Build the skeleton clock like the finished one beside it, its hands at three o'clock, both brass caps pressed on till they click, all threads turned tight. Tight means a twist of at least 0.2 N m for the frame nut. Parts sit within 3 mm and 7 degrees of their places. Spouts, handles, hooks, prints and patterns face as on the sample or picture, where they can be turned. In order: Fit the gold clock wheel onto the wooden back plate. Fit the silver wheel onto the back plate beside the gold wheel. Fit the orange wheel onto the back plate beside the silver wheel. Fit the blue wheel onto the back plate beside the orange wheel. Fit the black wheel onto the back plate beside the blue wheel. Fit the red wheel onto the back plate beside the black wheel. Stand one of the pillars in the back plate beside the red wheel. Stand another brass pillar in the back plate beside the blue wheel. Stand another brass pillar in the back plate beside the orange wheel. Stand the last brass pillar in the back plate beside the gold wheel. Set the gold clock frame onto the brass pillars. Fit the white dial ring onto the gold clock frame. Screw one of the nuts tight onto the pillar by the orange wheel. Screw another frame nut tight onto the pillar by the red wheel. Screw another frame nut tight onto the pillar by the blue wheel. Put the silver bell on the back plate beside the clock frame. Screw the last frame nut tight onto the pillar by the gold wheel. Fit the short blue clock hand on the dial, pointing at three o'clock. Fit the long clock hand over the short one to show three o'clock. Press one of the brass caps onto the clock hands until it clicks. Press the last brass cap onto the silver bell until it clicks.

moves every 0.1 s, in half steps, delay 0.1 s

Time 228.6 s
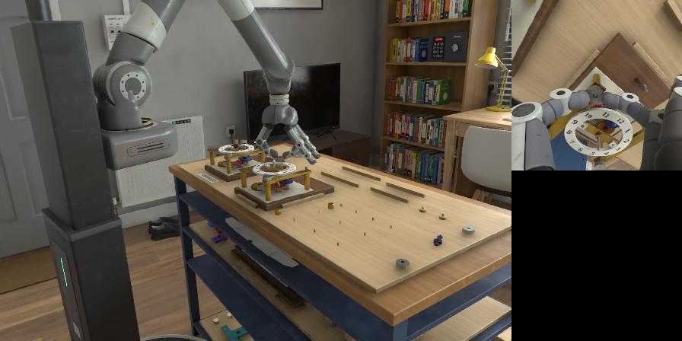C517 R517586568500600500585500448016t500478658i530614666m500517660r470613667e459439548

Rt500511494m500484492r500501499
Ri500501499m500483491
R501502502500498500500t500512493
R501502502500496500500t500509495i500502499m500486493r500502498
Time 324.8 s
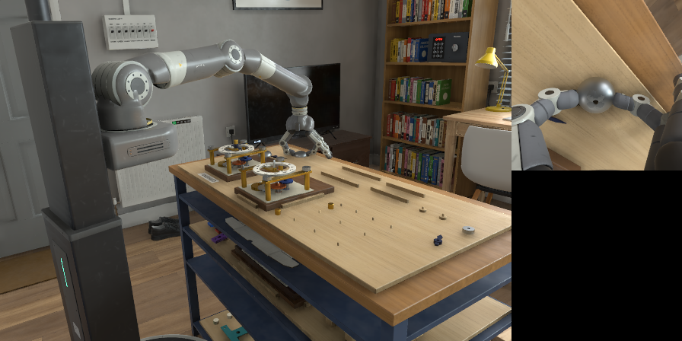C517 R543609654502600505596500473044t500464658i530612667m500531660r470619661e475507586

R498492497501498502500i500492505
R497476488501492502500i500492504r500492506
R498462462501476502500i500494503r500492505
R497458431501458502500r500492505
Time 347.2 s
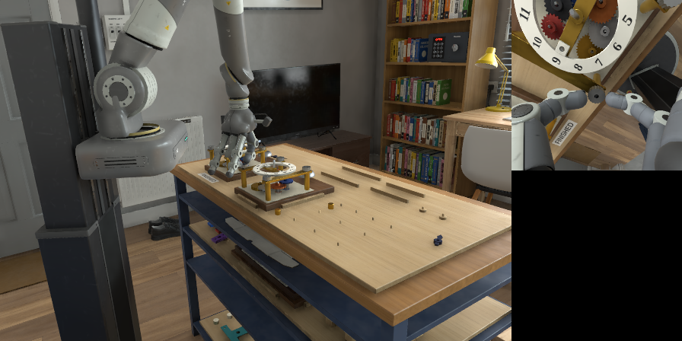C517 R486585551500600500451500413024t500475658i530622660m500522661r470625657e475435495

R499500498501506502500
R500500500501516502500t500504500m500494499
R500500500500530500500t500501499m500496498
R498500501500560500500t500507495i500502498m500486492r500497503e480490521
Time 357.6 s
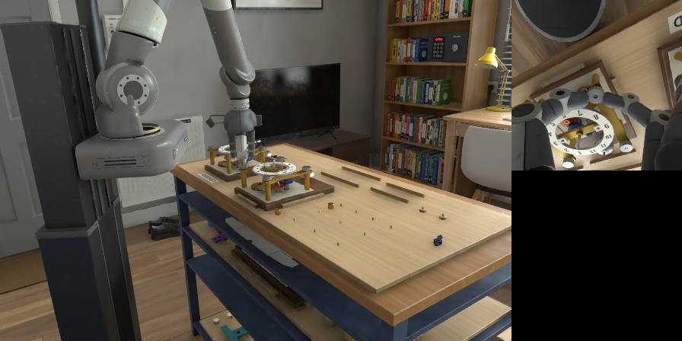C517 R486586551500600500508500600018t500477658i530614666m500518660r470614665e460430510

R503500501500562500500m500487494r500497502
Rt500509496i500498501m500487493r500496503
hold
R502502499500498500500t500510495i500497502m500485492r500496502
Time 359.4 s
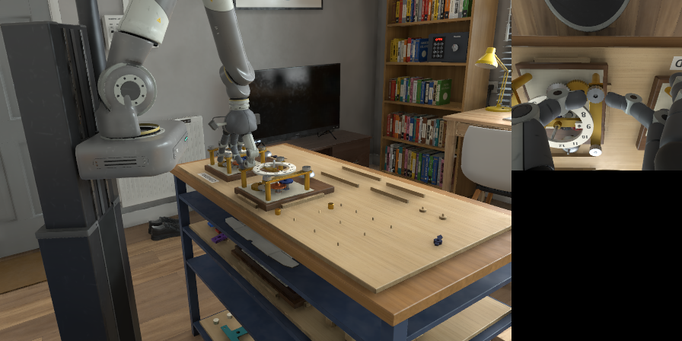C517 R486586551500600500444500583025t500474658i530611668m500522660r470613667e463431507

R499500498500390500500i500508494r500506494
R499500498500390500500i500505496r500504496
R501500497500390500500r500505496
R501500497500390500500i500501499r500503497
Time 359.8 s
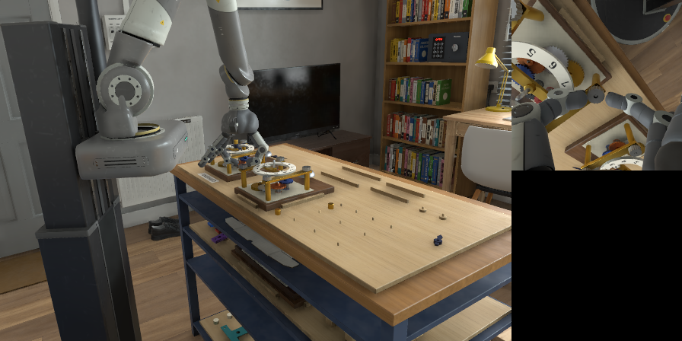C517 R486586551500600500401500512024t500475658i530624658m500522660r470620661e468432502

R502500499500390500500r500505496
R502500499500392500500r500502498
R500500500500394500500
R500500500500428500500
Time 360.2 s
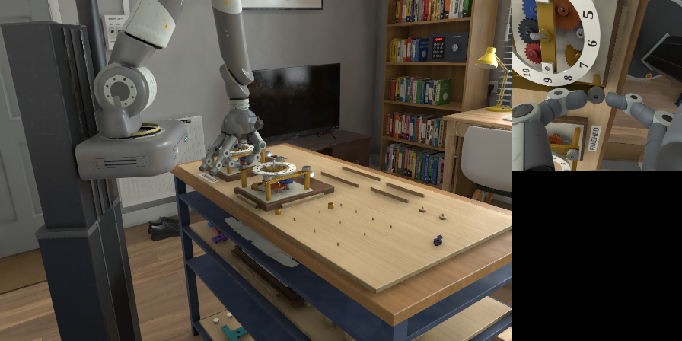C517 R486586550500600500432500427024t500475658i530624657m500522660r470624657e476435495

R500500500500472500500
hold
hold
R500500500500504500500t500505500m500494500
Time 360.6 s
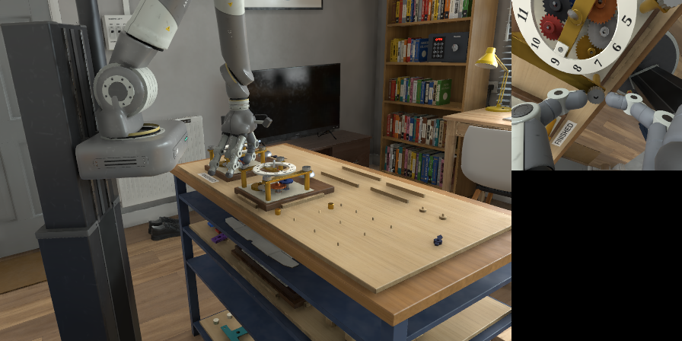C517 R486586550500600500450500413024t500475658i530624657m500522660r470625657e477436494

R500500500500508500500
R500498500500518500500t500505500
R499500498500536500500t500502498m500495497e487494510
R497502499500566500500i500497503m500494496r500497503
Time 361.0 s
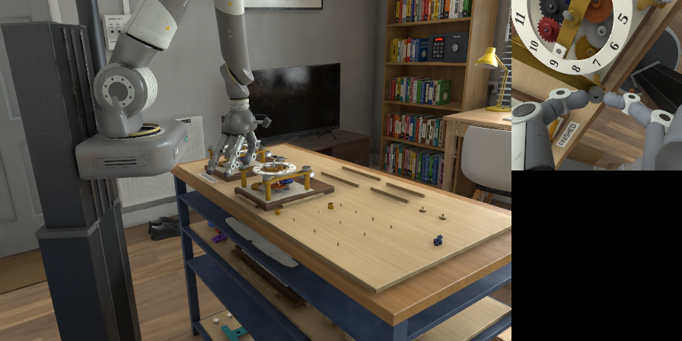C517 R486585550500600500441500419018t500478659i530624657m500519661r470625657e475435495

R498502501500594500500t500502498i500495504r500495504
R500500500500608500500t500504498i500495504m500494498r500494505
R501500502501608502500t500505498m500494498r500496503
R501500502501608502500i500495504m500493498r500495504
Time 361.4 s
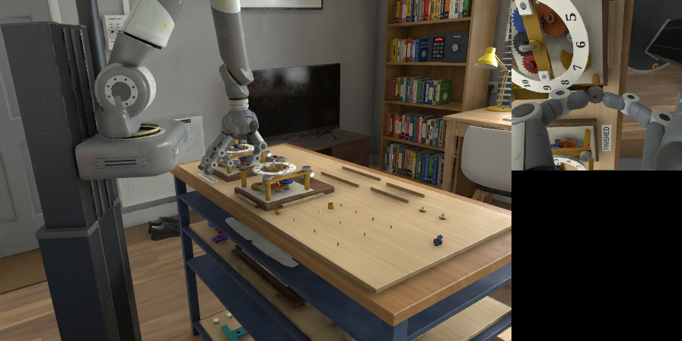C517 R486586550500600500405500467018t500477658i530620661m500518660r470620661e471433499

R501500502500608500500t500506498i500495504m500493497r500495504
R501500502500608500500t500506497i500494504m500491496r500495504
R501500502500608500500t500507497i500496503m500490496r500496503
R501500502498608501500i500497502m500489495r500497502
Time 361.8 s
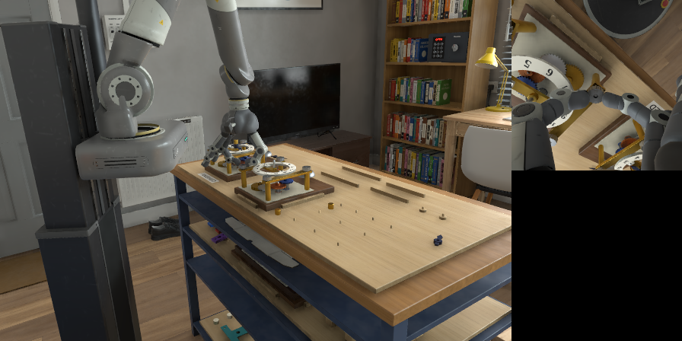C517 R486586551500600500412500548016t500478658i530615665m500518660r470615665e466432504

R501500502498608501500t500508496i500498502
R503502501500608500500i500497502m500488494r500498501
R503502501500608500500t500509496m500487494r500497501
R503502501500608500500e476496526
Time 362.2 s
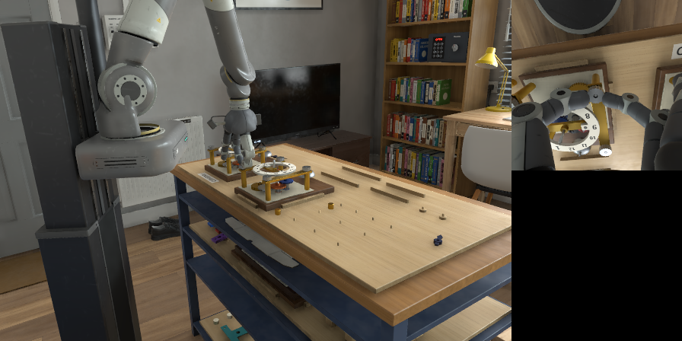C517 R486586551499600500477500597016t500478658i530612667m500517660r470612667e462431508

R503502501500600500500t500510495i500498501m500486493r500498502
R502502499499560498500
R502502499500520500500t500511494i500497502m500484492r500497502
R500502500500502500500
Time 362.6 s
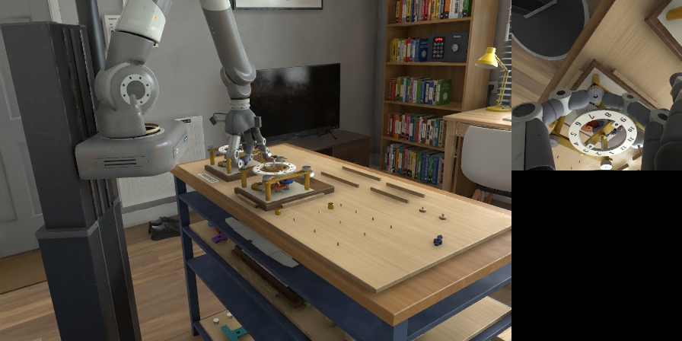C517 R487586551500600500543500590016t500478658i530609669m500517660r470610669e458430513

Rt500512493i500497502m500483491r500498501
Rm500482490r500498501
R500502500500496500500t500510495m500486493
R500502500500486500500t500503498i500501500m500495498r500499500
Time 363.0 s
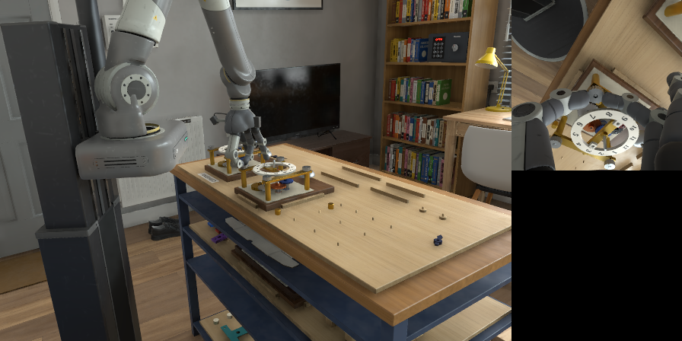C517 R487586551500600500545500589016t500478658i530606671m500517660r470606671e458430513

R500502500500470500500t500499500i500501499m500501500r500501500
R500502500500436500500t500498500m500502500
R499502498500404500500t500496500m500504500
R499500498500390500500m500504500
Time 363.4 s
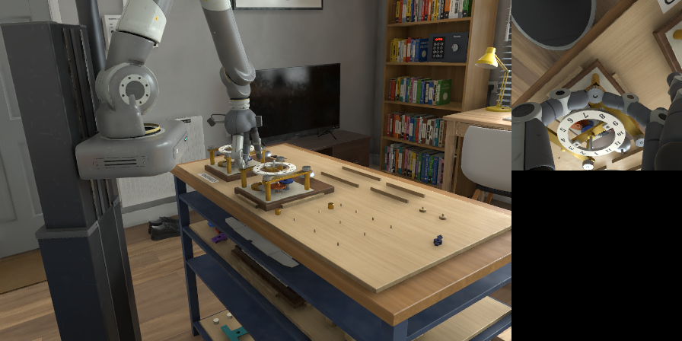C517 R486586551500600500511500599018t500477658i530606670m500518660r470607670e459430512

R499500498500388500500t500497500m500503500
R499500498500390500500t500499500i500506496m500503500r500506496
R497500499500390500500t500501500i500511493r500511492
R499500498500390500500i500512492m500501500r500512491
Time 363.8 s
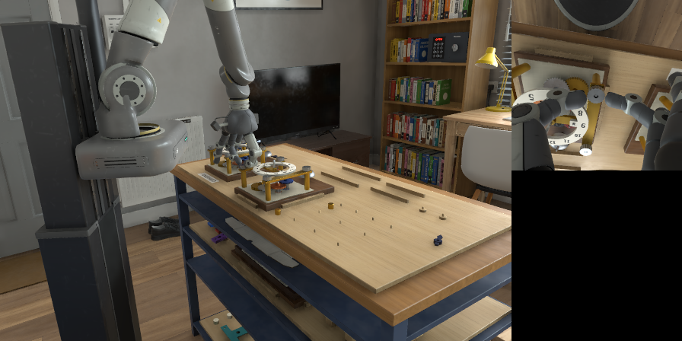C517 R486586551500600500425500566025t500474658i530611667m500522660r470611668e465431506

R499500498500390500500i500511492r500512491
R500500500500390500500i500508494r500508493
R501500497500390500500r500505495
R501500497500390500500i500503497r500503498
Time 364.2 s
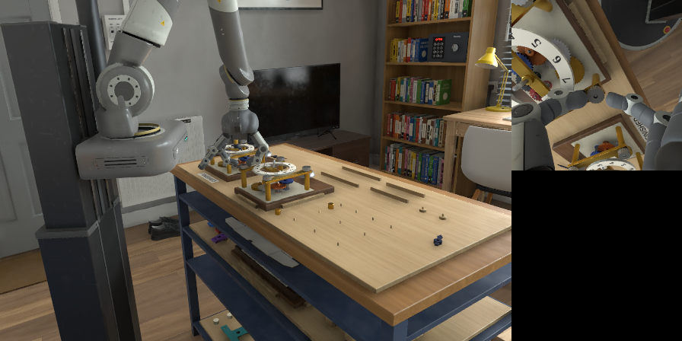C517 R486586551500600500401500487025t500475658i530623658m500523660r470622659e470433500

R501500497500390500500
R502500499500392500500i500503497
R500500500500400500500
R500500500500438500500
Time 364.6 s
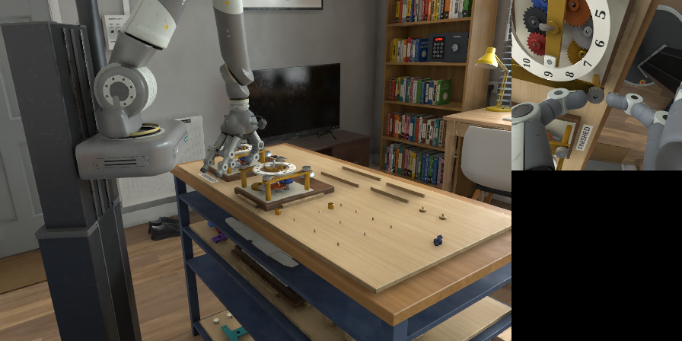C517 R486586550500600500442500419025t500475658i530622660m500523660r470625657e476435494

R500500500500478500500
Ri500504496
hold
Rt500504500i500503498m500496500
R500500500500504500500t500505500m500495500
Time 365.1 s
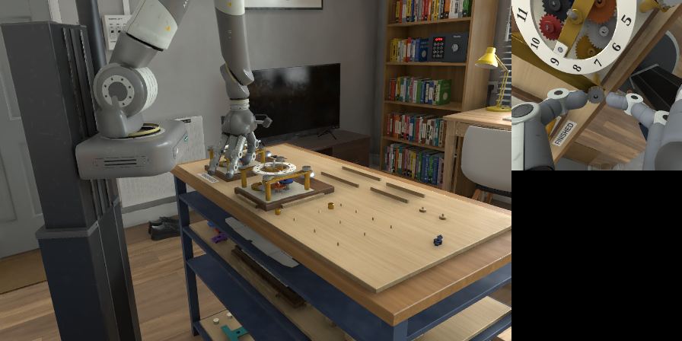C517 R486586550500600500450500413025t500475658i530622659m500523660r470624657e477436494

R500500500500508500500m500495500
R500500500500518500500t500499500m500495500
R499500498500534500500t500502498m500495497
R497502499500566500500i500497503m500495497r500497503
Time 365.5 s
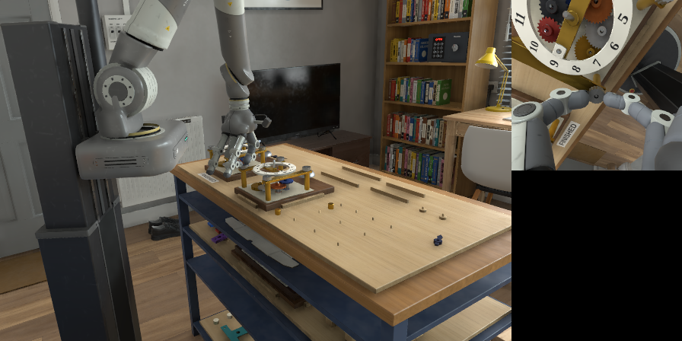C517 R486586550500600500444500417018t500478659i530624657m500519661r470624657e476436494

R498502501500596500500t500504498i500495504m500495497r500495504
R499500503500606500500i500494505r500494505e473488528
R499500503500608500500t500505498i500495504m500493497r500497503
R499500503500608500500i500495504r500495503
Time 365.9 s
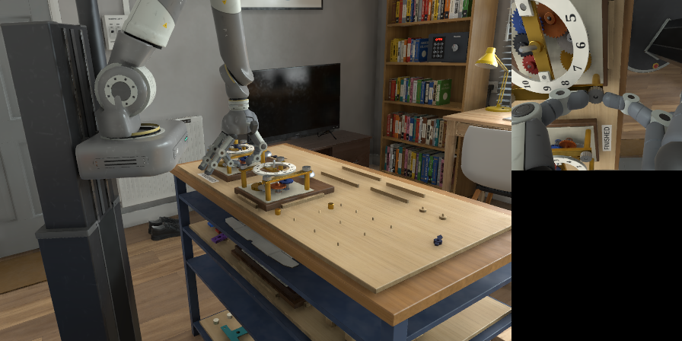C517 R486586550500600500405500467018t500477658i530620661m500518660r470620661e472433499

R501500502500608500500t500506498m500492497r500495503
R501500502500608500500t500506497i500496503m500491496r500496503
R502500503500608500500i500496503m500490496r500497502
R502502503500608500500t500507497m500489495r500497502
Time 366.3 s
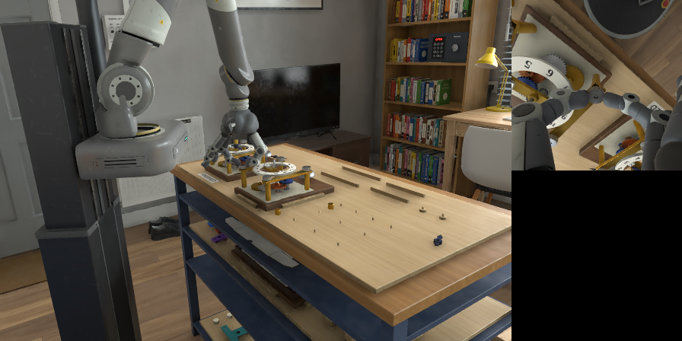C517 R486586551500600500418500557018t500478658i530615665m500519660r470615664e465431505

R502502503500608500500
R504500502500608500500t500508496i500497502m500488494r500498502
R504502502500608500500
R503502501500608500500t500509495i500497502m500486493r500497502
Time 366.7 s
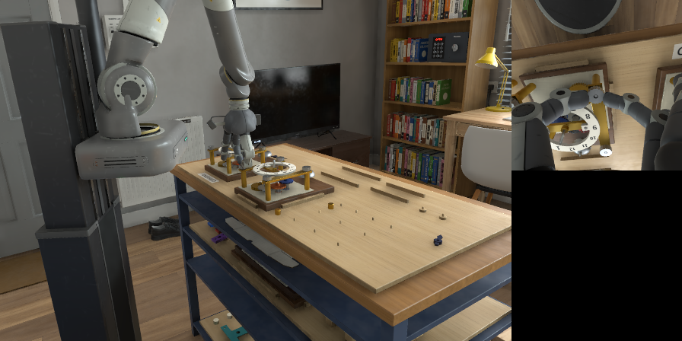C517 R486586551500600500477500597018t500477658i530612667m500518660r470612666e462431509

R503502501500600500500
R503502501500562500500t500510495i500497502m500485492r500497502
hold
Rt500511494i500497502m500483491r500497502
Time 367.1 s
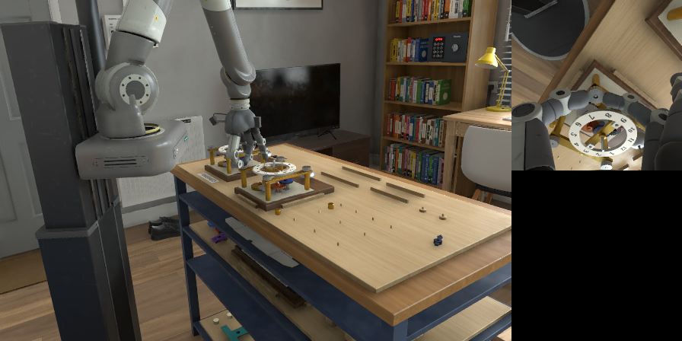C517 R486586551499600500544501590018t500477658i530610669m500518660r470609669e459430512

hold
R500500500500500500500
Rt500513494i500498501m500481490r500497501
hold
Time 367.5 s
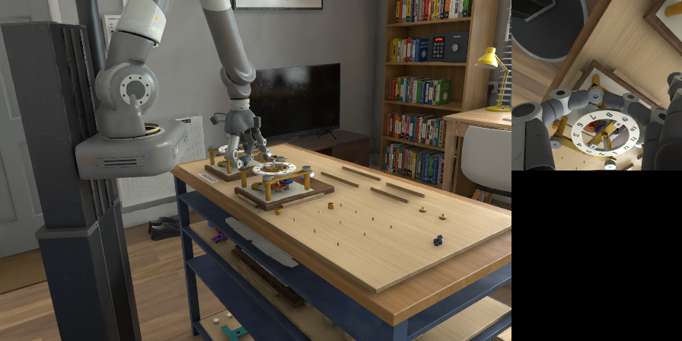C517 R486586551499600500546501589018t500477658i530607670m500518660r470606670e459430512

Rt500513493i500497501m500480489r500497501
R500500500500500500500t500514492i500497502m500479488r500498501
hold
Rt500515492i500497502m500478487r500498502
hold
Rr500497502
R500500500500490500500t500507496i500501500m500489494r500499500
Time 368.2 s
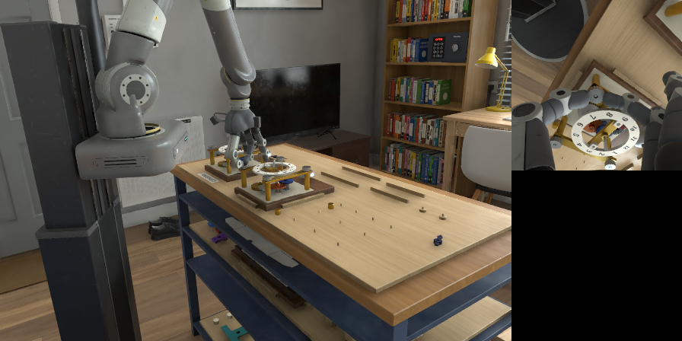C517 R486586551499600499545501589017t500478659i530602673m500518661r470602673e459430512

R502502499502478499500t500499500m500499500r500501499
R502502499502452499500t500498500m500502500
R500502500500416500500t500497500m500503500
R500502500500396500500t500496500m500504500
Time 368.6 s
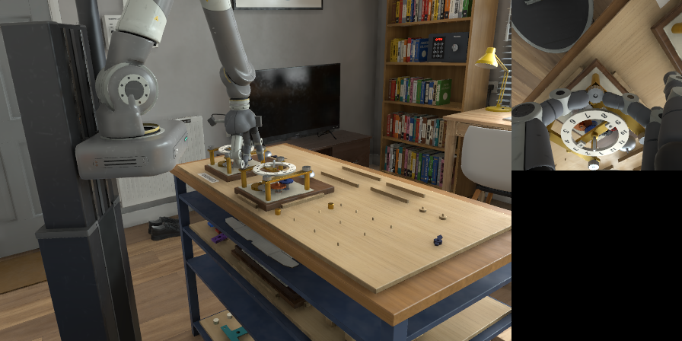C517 R486586551500600500519500598019t500477658i530603673m500519661r470602673e460430511

R500500500500390500500t500498500i500509494m500504500r500510494
R497500499500390500500i500510493r500513492
R499500498500390500500i500515489m500501500r500514491
R499500498500390500500t500501500i500512491r500512491
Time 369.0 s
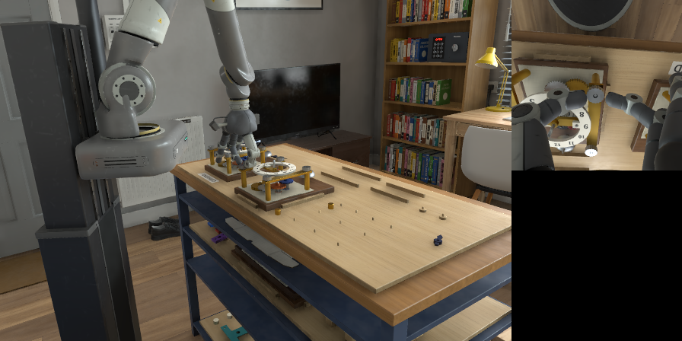C517 R486586551500600500439500579025t500474658i530610668m500523661r470611667e464431507

R499500498500390500500i500511491r500510492
R499500498500390500500i500507494
R501500497500390500500i500505496r500505496
R501500497500392500500
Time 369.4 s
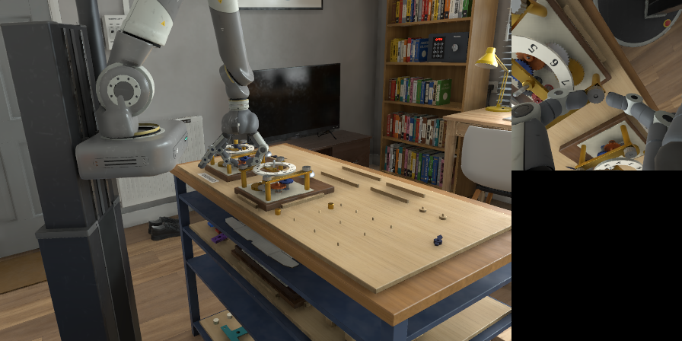C517 R486586551500600500400500496025t500475658i530623658m500523661r470623658e471433500

R501500497500390500500
R502500499500390500500
R502500499500392500500
R500500500500420500500
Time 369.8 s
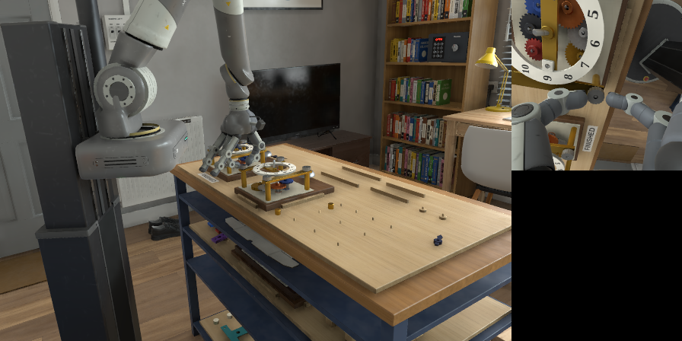C517 R486586550500600500429500429024t500475658i530625657m500523661r470625657e475435496

R500500500500464500500
hold
hold
Rt500501500m500498500
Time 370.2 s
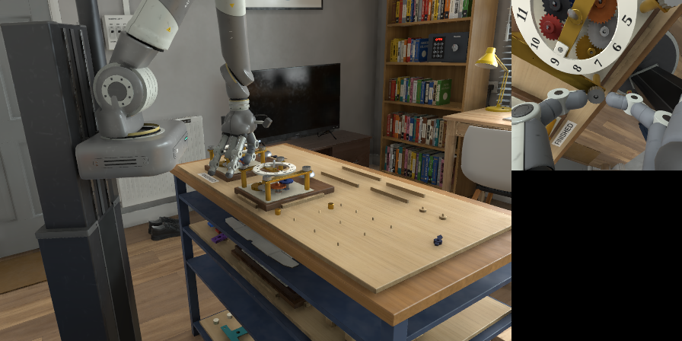C517 R486586550500600500450500413024t500475658i530625657m500523661r470625657e478437493

R499500498500504500500t500505500m500494500
R499500498500508500500
R500500500500518500500t500501500m500494500
R500500500500530500500t500502498m500495497r500499501
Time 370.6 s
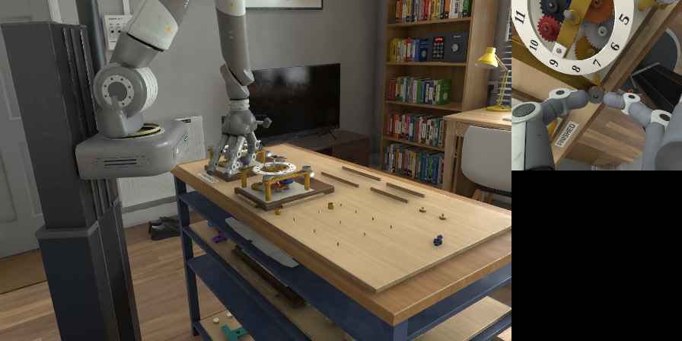C517 R486586550500600500446500416019t500477659i530625657m500519661r470625657e478436493

R500500500500536500500i500498502m500494496r500497503
R498500501500536500500t500504498i500497503r500495504
R500500500500536500500m500495498r500494505
R500500500500536500500i500497503m500494498
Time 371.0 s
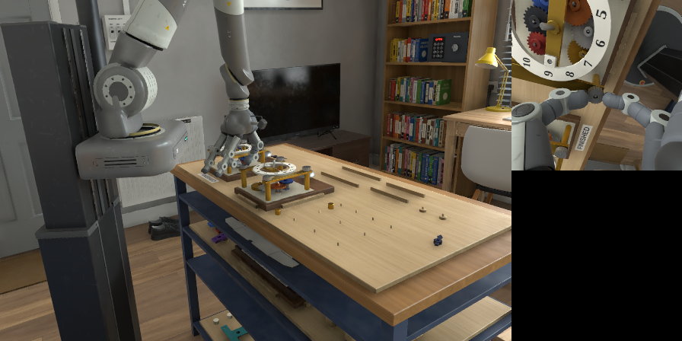C517 R486586550500600500426500433018t500477658i530623659m500518660r470621660e476435495

R500500500500536500500t500505498i500497502r500496503
R500500500500536500500i500497502m500492497r500496503
R501500502500536500500
R500502500500536500500t500506497i500501499m500490496r500496503e488496515
